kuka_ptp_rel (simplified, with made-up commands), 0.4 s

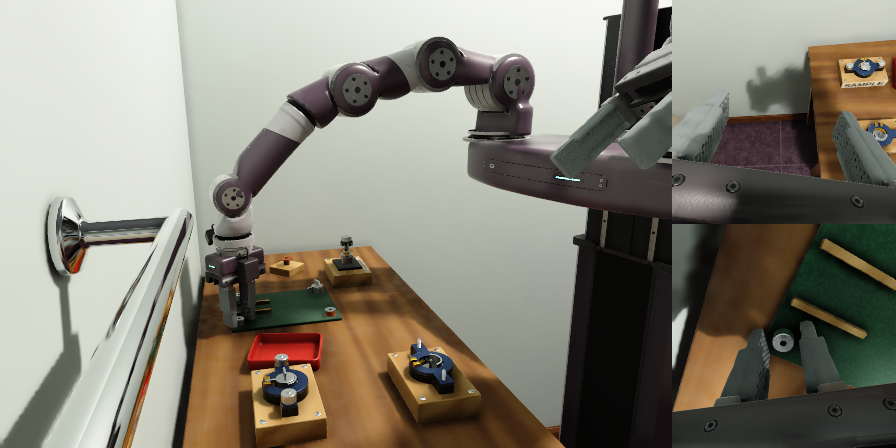R joints 5 78 14 43 -1 45 -119, 589 -235 22, 0 -1 -100, -91 -42 0, 30. L joints 44 -4 20 138 103 40 16, 390 310 350, 76 -13 -63, -35 -91 -23, 94. Torso joints 796. Base. Camera 764 601 401, -39 -89 -25, -91 41 -2

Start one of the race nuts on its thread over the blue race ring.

R: PTP_REL {A1 -0.05, A2 -0.58, A3 0.09, A4 0.37, A5 -0.02, A6 0.28, A7 0.06}
R: GRIP(6.7)
